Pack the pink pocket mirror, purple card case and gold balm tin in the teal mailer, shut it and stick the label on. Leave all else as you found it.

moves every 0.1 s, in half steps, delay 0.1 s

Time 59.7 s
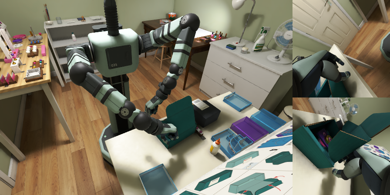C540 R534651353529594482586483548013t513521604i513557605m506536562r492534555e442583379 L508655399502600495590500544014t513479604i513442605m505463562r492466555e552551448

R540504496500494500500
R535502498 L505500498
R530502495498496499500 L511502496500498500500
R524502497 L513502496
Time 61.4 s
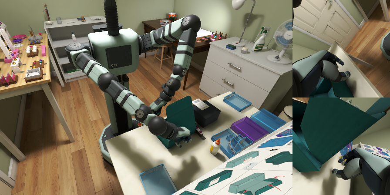C540 R545652351529594483584483552013t513521604i513557605m506536562r492534555e459599392 L512656397502600495589500545014t513479604i513442605m505463562r492466555e553553448

hold
R479484501495496497500t500496500i500504500 L512486506495500497500t500503500i500497500
R466472496492492494500t500493500i500508500 L528476512488502496500t500507500i500493500
R456460494491490491500t500490500i500510500 L536470514484504496500t500510500i500490500
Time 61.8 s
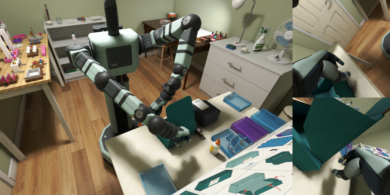C540 R544651350530593481582484554016t513519604i513559605m506536562r492534555e456596389 L515654397503600493589501545016t513481604i513441605m505463562r492466555e554552449

R450456493488488489500t500491500i500509500 L546466516479508494500t500509500i500491500
R436440485481484488500e434428467 L568456521472510493500
R425430489480482486500e429422473 L582454524468510493500
R418428499482482486500 L590458526466510492500
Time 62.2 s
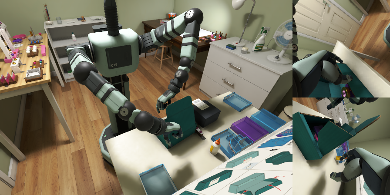C540 R533640347540588475575484564030t512510604i513569605m506536562r492534555e442580380 L526647400506597476592505540030t513490604i513431605m505463562r492466555e559548461

R418434521488486489500 L592464522464512491500
R422444543494492495500 L590468517466512492500
R429460565497494496500 L578472510467512490500
R440474579496494498500 L559474499467510490500e521526547
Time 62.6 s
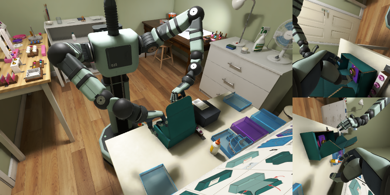C540 R516627354548583471569485571031t512509604i513569605m506536562r492534555e422557379 L547638403508585449595509529031t513491604i513430605m505463562r492466555e566550483

R462500584491490495500 L539476490469510491500
R496530579485486490500 L522480488474508494500
R518548567482482486500 L510488489484506496500
R523548548485484490500 L504496493492502498500
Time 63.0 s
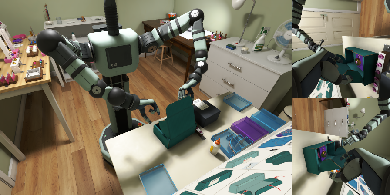C540 R513629368554578468562488577031t512509604i513570605m506536562r492534555e418552382 L553634401508575434597509522031t513491604i513430605m505463562r492466555e569553488

R514532530490488493500
R505512516
hold
hold
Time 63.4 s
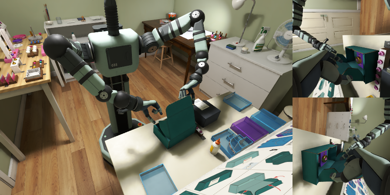C540 R516635373560573467556490582031t512509604i513570605m506536562r492534555e423555381 L553634400508573432597509521031t513491604i513430605m505463562r492466555e569554488

R497500501
R503508495t500505500i500496500 L500506496t500496500i500504500
R510518485t500506500i500495500 L505516485t500494500i500505500
R515526479t500506500i500495500 L509526478i500505500
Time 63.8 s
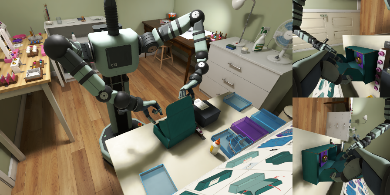C540 R517636373560573467556490582028t513511604i513568605m506536562r492534555e423556380 L553635399508573432597509521029t513489604i513432605m505463562r492466555e570554488

R518528478t500504500i500496500 L510528476t500496500i500505500
R513520484t500504500i500496500 L506518483500498500500t500496500i500505500
R503508495498500499500i500496500 L501506494t500496500i500505500
Rt500504500i500496500 Lt500496500i500505500
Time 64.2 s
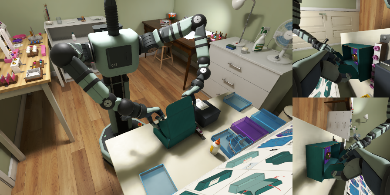C540 R521641369560573468556490582020t513517604i513562605m506536562r492534555e427562379 L556640395508574433597509522020t513484604i513438605m505463562r492466555e571558482

Rt500504500i500496500 Lt500496500i500505500
R497498501t500504500i500496500 Lt500496500i500505500
Rt500504500 Lt500496500i500505500
Rt500504500i500496500 Lt500496500i500505500
